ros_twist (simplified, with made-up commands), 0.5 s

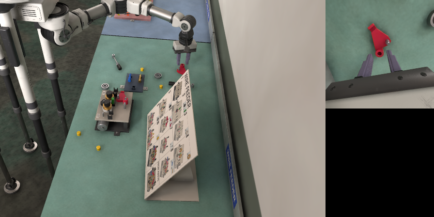R 821 140 38, 0 0 -100, -96 -28 0, 36. Base. Camera 712 -1241 1016, 1 72 -69, 100 4 7

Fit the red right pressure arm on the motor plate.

twist: {linear: {x: 0.000, y: 0.000, z: -0.022}, angular: {x: 0.00, y: 0.00, z: 0.00}}
gripper: {position: 0.014}
cmd_vel: {linear: {x: 0.000, y: 0.000}, angular: {z: 0.000}}
